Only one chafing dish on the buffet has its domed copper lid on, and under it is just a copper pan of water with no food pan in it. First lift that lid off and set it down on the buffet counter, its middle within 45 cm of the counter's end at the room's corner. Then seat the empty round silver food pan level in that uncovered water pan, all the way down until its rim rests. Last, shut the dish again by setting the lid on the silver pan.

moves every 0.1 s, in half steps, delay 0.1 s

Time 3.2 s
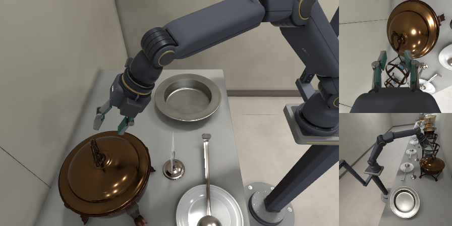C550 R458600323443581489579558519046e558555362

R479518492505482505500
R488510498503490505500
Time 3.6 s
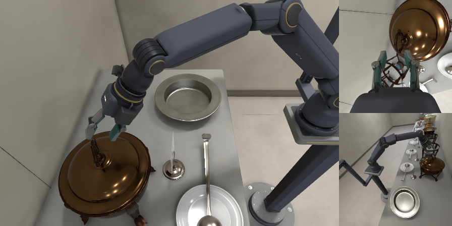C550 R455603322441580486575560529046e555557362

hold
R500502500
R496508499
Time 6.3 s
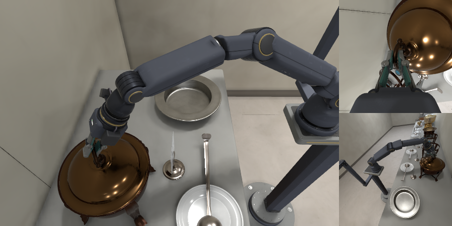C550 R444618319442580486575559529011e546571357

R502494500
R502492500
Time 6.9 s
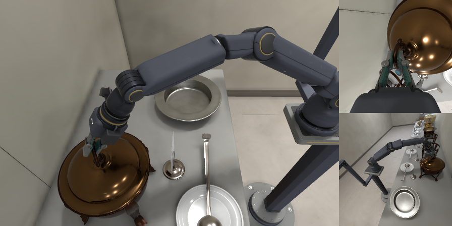C550 R444618319442580486575559529011e546571357

R501474504500504500500
R499456516500508502500
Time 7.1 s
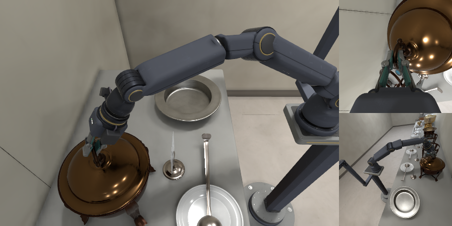C550 R444616319442580486575559528011e546570357

R498446532500512502500
R495454562500516500500
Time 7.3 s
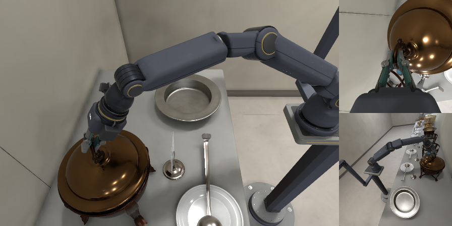C550 R444613321441580488576560526011e546569357

R494476588500518500500e505490538
R491496602500516500500
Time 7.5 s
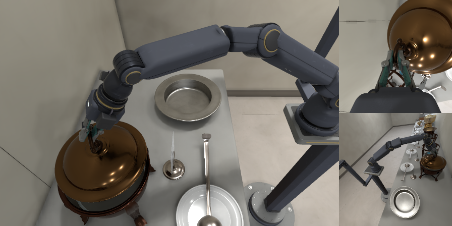C550 R443607330441580492578560520011e548568361

R491504602500514500500
R493504604500514500500
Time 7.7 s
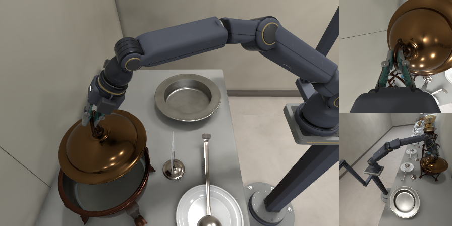C550 R442607341440580495579560516011e548567366

R493504604500516500500
R493502604502516500500
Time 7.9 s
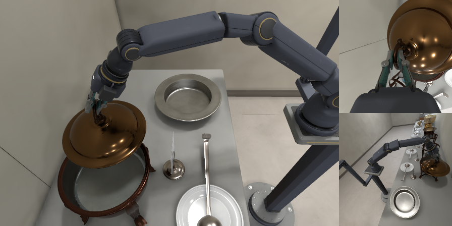C550 R442608352440580498579560511011e549567370

R493500604502516500500
R493498602500514500500
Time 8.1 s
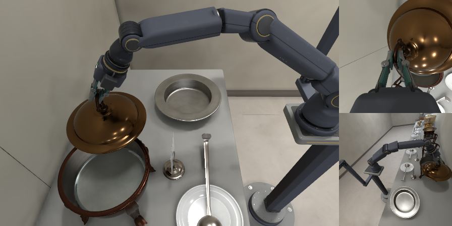C550 R441609364440580503580560507011e549568374

R491498602500514500500
R491498604502516500500
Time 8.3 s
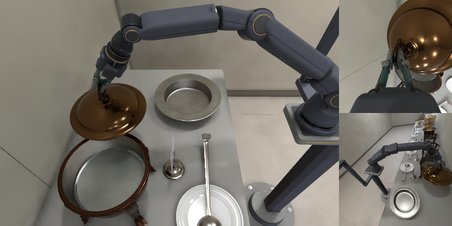C550 R440609375441580506580559503011e548570377

R492502600500518500500
R495524582500514500500
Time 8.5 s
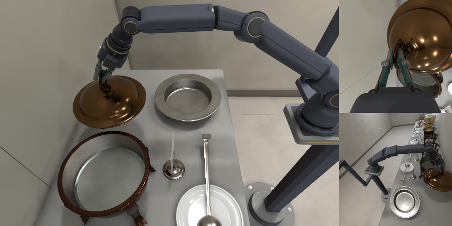C550 R439609387441580510580559498011e546575379

R497550562500510500500
R496568542500506498500
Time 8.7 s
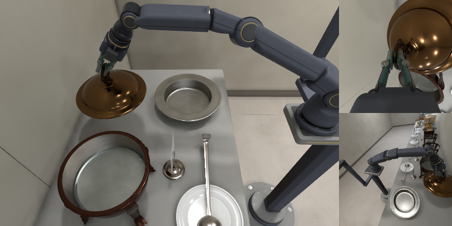C550 R438613395442580512580559494011e545577382

R497576526e497524526
R499580514500500498500
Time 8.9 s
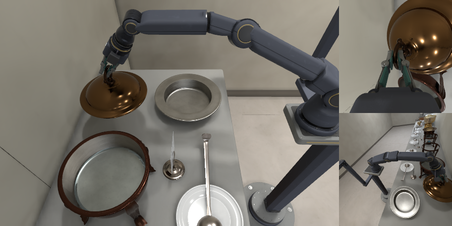C550 R438619399442581513580559492011e545579383

R501580506
R502580502500500498500
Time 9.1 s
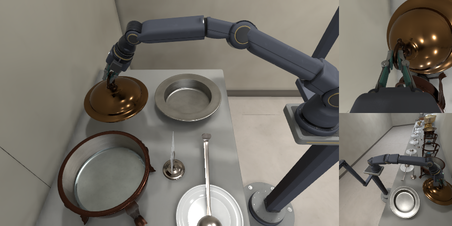C550 R438630401443581513581558492011e545582387

R502582500
R502580498500500498500
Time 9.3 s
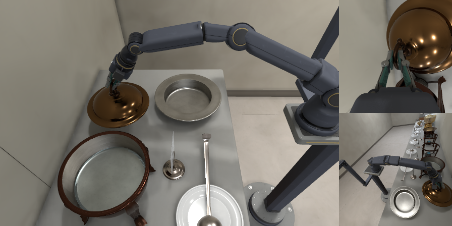C550 R438640401443581513581558492011e544585387

R502580498499500496500
R502570500
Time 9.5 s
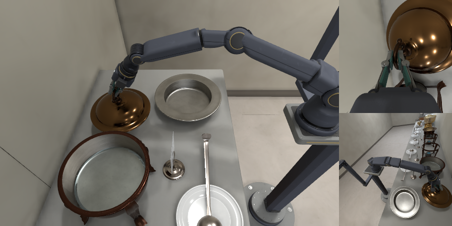C550 R438649401444582513582557492011e542589388

R502558500
R500536500
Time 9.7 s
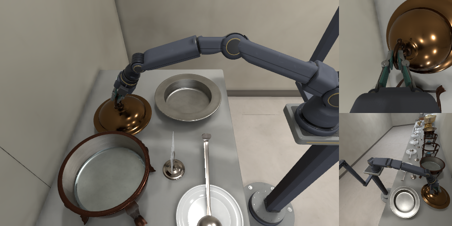C550 R438657401445582513582556492011e541592388

R500518498500500498500
R500502500
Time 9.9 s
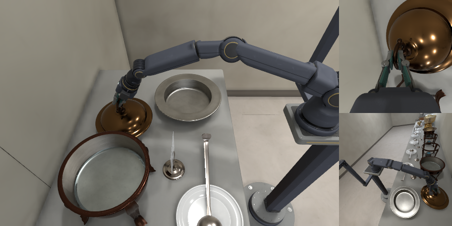C550 R438661401445582513582556492011e541594387

R502500500
hold
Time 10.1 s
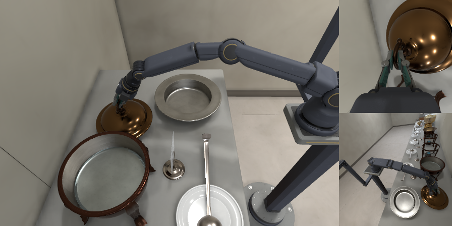C550 R438661401445583513583556492011e541594387

hold
hold
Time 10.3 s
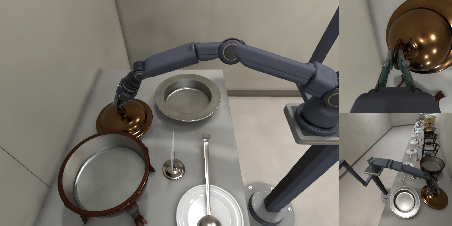C550 R438661401445583513583556492011e541594387

hold
R500498500
hold
R500500498
hold
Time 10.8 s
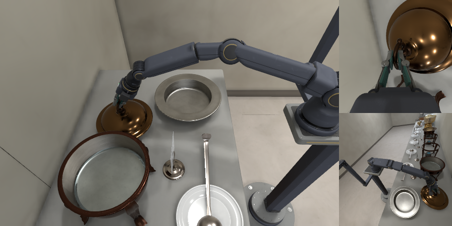C550 R438661401445583513583556492011e541594387

R500498500
hold
R500502500
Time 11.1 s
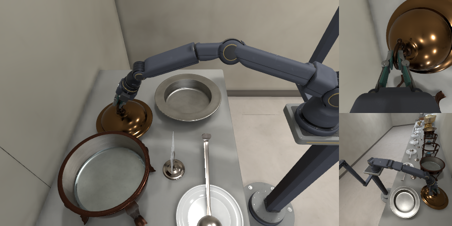C550 R438661401445583513583556492011e541595387

R500514502
R499522504500500502500
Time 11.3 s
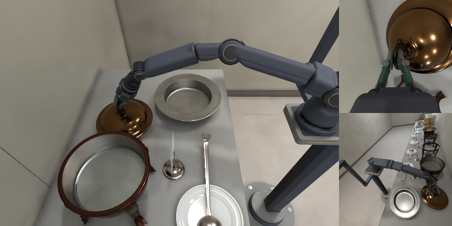C550 R438662401445583513583556492011e541595387

R499522504
R500520502
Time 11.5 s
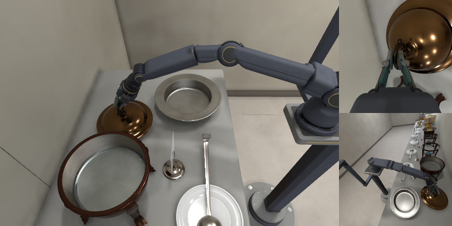C550 R438665401445582513582556492011e540597387

R500514500
R500508500498500500515
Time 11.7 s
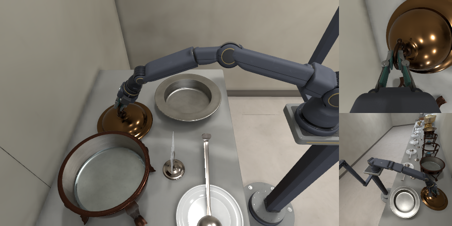C550 R438668401445582513582556492011e540599387

hold
R500500500500500500500
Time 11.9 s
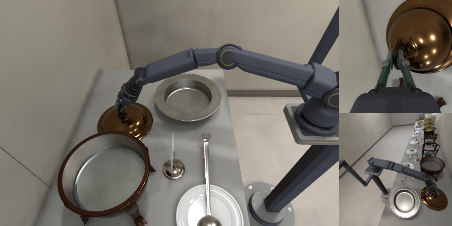C550 R437668402445582512582556492011e540599388

hold
hold
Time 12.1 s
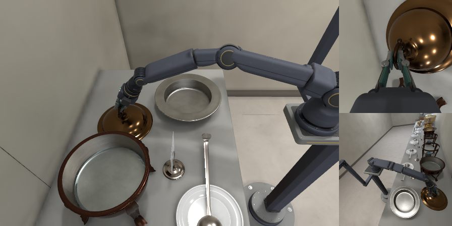C550 R437668402445582513582556492012e540599387

hold
hold
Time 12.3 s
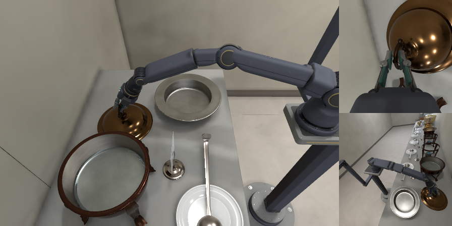C550 R437668402445582513582557492021e540599387

hold
hold
